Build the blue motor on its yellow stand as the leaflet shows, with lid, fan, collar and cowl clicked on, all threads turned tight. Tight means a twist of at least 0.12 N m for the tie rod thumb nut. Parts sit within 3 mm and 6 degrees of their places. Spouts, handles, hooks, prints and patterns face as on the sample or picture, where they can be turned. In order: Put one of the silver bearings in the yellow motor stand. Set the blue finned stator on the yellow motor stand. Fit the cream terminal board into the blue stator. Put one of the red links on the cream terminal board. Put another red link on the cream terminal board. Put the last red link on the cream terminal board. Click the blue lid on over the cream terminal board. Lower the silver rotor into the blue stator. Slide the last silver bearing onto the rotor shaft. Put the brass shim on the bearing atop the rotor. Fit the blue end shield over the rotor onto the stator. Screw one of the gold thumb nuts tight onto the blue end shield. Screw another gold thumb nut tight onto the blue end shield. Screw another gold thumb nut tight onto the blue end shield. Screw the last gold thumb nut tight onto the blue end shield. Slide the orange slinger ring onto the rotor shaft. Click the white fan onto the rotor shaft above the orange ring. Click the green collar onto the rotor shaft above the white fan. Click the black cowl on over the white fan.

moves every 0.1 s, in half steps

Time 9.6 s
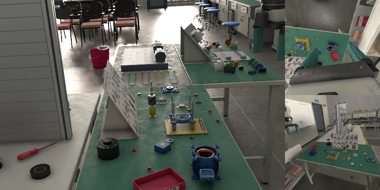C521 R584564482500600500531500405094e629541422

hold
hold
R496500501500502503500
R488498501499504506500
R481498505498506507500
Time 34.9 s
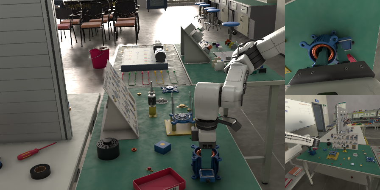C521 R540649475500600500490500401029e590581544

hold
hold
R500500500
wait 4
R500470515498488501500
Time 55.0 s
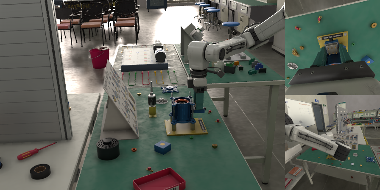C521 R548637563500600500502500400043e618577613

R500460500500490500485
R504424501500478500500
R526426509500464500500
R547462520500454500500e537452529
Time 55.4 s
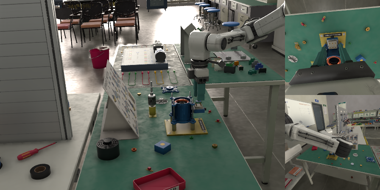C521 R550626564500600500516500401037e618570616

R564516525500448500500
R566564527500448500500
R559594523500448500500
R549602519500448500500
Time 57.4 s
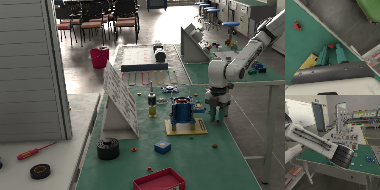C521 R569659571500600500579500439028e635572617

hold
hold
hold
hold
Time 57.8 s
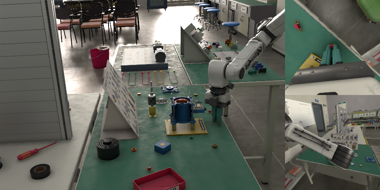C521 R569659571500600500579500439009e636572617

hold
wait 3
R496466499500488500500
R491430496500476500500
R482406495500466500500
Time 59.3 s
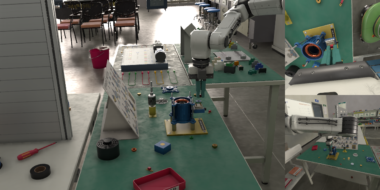C521 R549627564500600500600500499009e609544621

R491510496501494502500
R500502500
R502500499500500500500
hold
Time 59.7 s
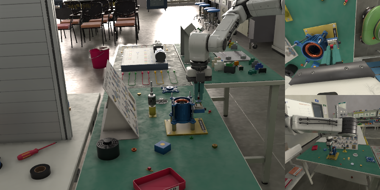C521 R548629564499600500600501502009e608545621

hold
R500510500
R501522498
R501524498
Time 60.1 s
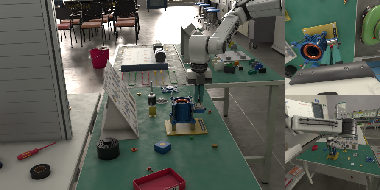C521 R548631564500600500600500502009e608546620

R500518500
R500510500498500501500
hold
hold
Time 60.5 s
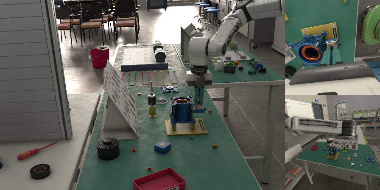C521 R548633564500600499600500502009e608548620

R500502500500500500511
hold
hold
hold
hold
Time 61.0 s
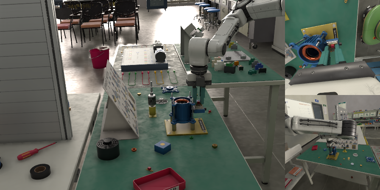C521 R548633564500600499600500502020e608548620

hold
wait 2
R505464503499488498508
R509432508499476498500
R520430534500464500500
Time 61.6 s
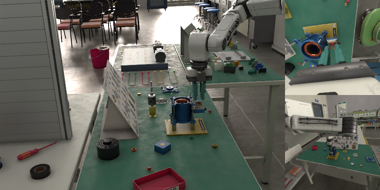C521 R549626564500600499599500510020e608542621

R535462556500460500500
R543510569500456500500
R543554569500456500500
R542578567500456500500
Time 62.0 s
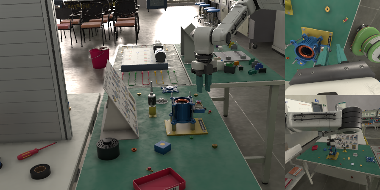C521 R556627577500600499592500540028e621537625

R542582567500456500500e545514506
R540582567502456501500
R540580565502456501500
R535570556500462500500
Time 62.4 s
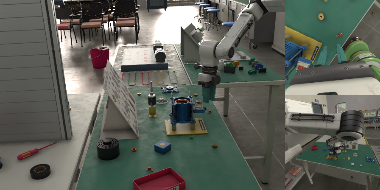C521 R564642589500600500578500563028e629540626

R530556545500470500500e527526499
R516532527500482500500e520524498
hold
R500498500
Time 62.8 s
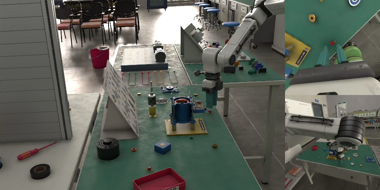C521 R569652597501600499564500577028e633544625

hold
hold
R500516500
R500530500e507538494
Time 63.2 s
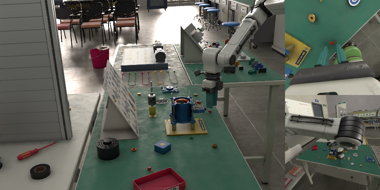C521 R569653597501600499565500576028e633545625

R501536498e514550492
R502528499501500502500e516544491
R500516500e507526494
R500506500e503512497
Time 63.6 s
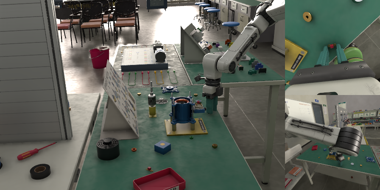C521 R569659597500600500565500576028e636553624

hold
R500500500500500500473
hold
hold
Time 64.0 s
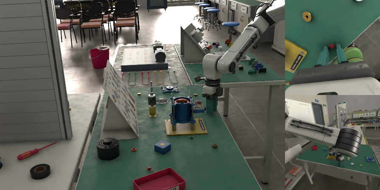C521 R569659597500600500564500576028e636553624

R500498500
hold
hold
hold
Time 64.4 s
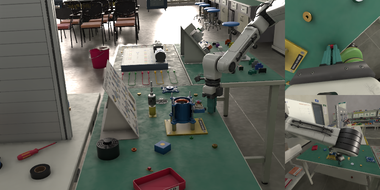C521 R569659597500600500564500576009e636553624

hold
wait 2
R495468489500512500500
R487434477500524500500
R478418459500534500500
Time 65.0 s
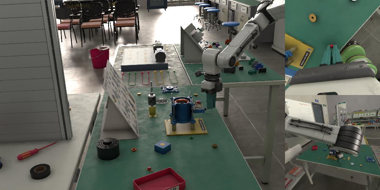C521 R567650593500600500573500569009e636551624

R469422444499540498500
R463424436499544498500
R462424434500546500500
R462426432500544500500
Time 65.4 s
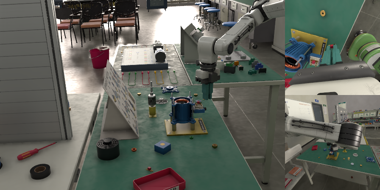C521 R560634580500600500590500543009e630549624

R461432430500544500500
R457444423499544498500
R454462422500544500500
R462498434500540500500
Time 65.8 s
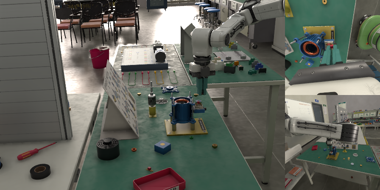C521 R551624565500600500599500513009e616551622

R475528455500532500500
R487528477498518501500
hold
hold
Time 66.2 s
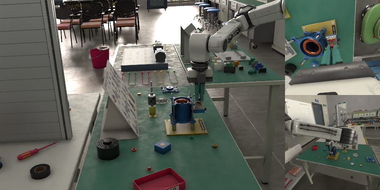C521 R548629561500600500600500502009e610557619

hold
R501512502
R501522502502502499500
R500524500
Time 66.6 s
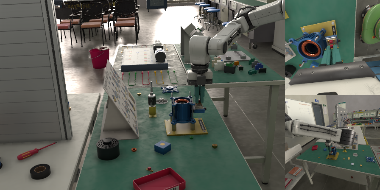C521 R548631561500600500600500501009e611558618

R500518500500500500500
R500512500
hold
hold
R500502500500500500511
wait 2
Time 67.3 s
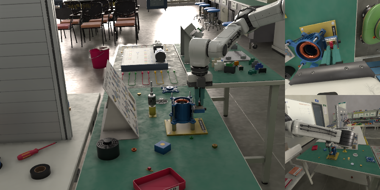C521 R548633561500600500600500501009e611559618

hold
hold
hold
hold
hold
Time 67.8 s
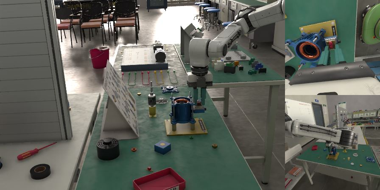C521 R548633561500600500600500501020e611559618

R498462499500506500508
R494426493500512500500
R479418471500518500500
R460438443500522500500
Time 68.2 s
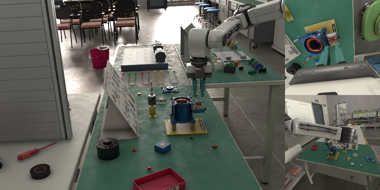C521 R546622559500600500600500493020e608555618

R445466418500524500500e405498461
R438492408500522500500e397510447
R435516406500522500500e402526435
R436530408500524500500e410532428
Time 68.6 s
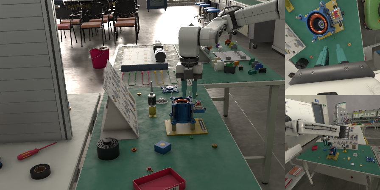C521 R534619541500600500597500477028e587557608

R436538410500524500500e419534423
R436540410498522501500e427532421
R437544412498522501500
R437544412501524502500
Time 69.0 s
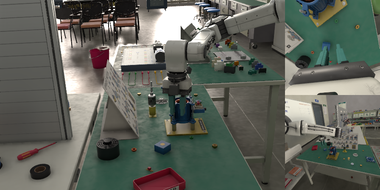C521 R521628522501600500592499461028e571563591

R439546413501524502500
R439546413499522502500
R438548414499522502500e453518403
R438548414500522500500
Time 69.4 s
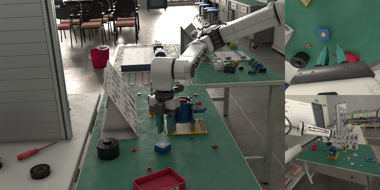C521 R508637504501600500584499446028e561569571

R438548414500524500500
R441550417499524502500
R448550430499520502500
R460546447499516502500
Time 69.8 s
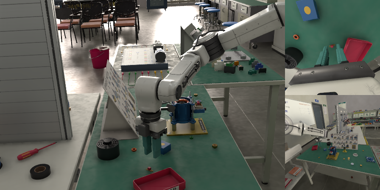C521 R497648487501600500574499433028e554572548

R478530473
R491512492
R496500501501500502500
hold
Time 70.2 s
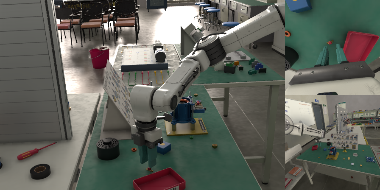C521 R494652483501600500572499430028e554573541

hold
R500504506500488500500
R498510509500478500500
R498518509500478500500
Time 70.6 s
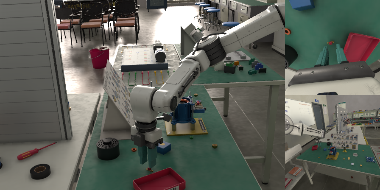C521 R494653484501600500576500434028e554573541

R500522506501482502500e500502500
R501526504e501504498
R501524502500496500500
R500516500
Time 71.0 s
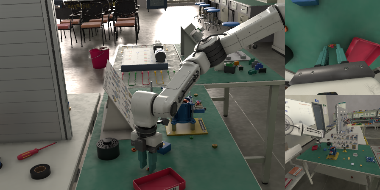C521 R494658485500600501582500443028e554574541

hold
hold
R500500500500500500473
hold
hold
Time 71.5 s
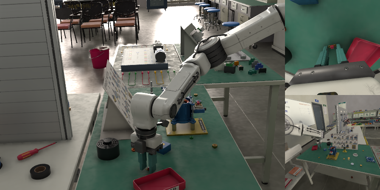C521 R493659485500600501582500443025e554574540

hold
hold
hold
hold
hold
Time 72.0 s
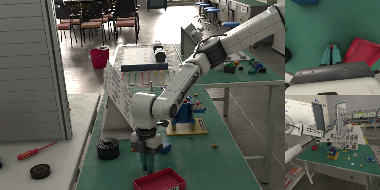C521 R494659485500600501582500443009e554574540

R513466515500494500500
R526436532500490500500
R540428557498486501500e510478605
R552438572500484500500
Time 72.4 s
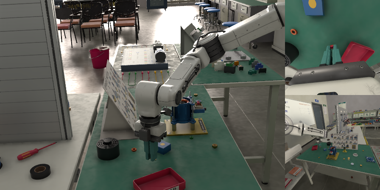C521 R498649491500600500585500448009e555572553

R561444582500482500500
R561446582501480498500
R561446582501480498500e540476601
R564446584501482498500e543472598
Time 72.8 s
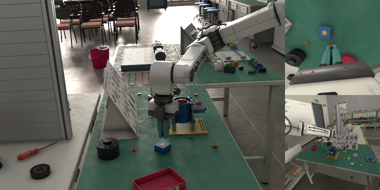C521 R510638508500600500592500460009e563568575

R564448584500482500500e551470596
R562450584499482498500
R562450584501480498500
R564450585501480498500
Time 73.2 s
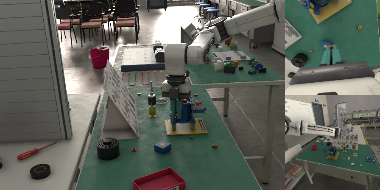C521 R523628525500600500596500472009e574563594

R564450585502482499500
R564452585500482500500
R565462587499480498500e583460572
R565474589499482498500
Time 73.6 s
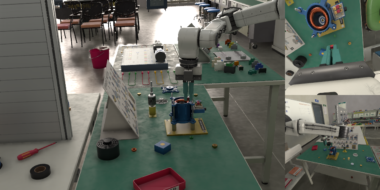C521 R536618543500600500599500485009e590556610

R564502585502482499500
R558530577502482499500
R537554550502484499500
R517562524500488500500
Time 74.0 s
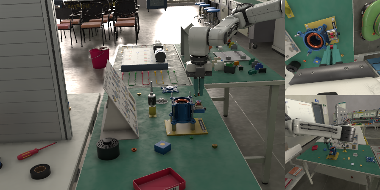C521 R547621557500600501600500497009e607555618

R504544505500492500500
R501516502
hold
hold
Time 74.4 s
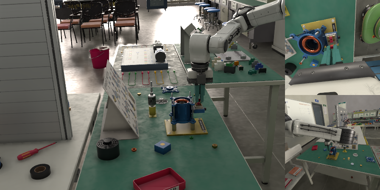C521 R548629558500600501600500501009e609558618

R500506500487500500500
R499512498477500500500
R500516500477502498500
R501516498483502499500
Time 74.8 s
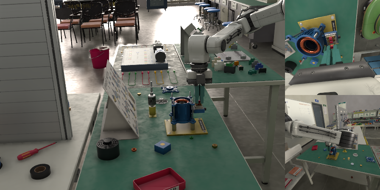C521 R548631558500599489600500501009e614560619

R500516500490500501500
R502514499
R502516499
hold
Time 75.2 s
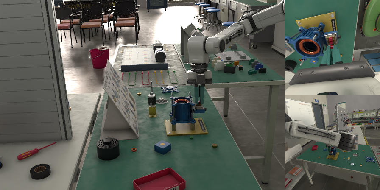C521 R548631558500599484600501501009e616562619

hold
R499500498
R499488498
R499486498
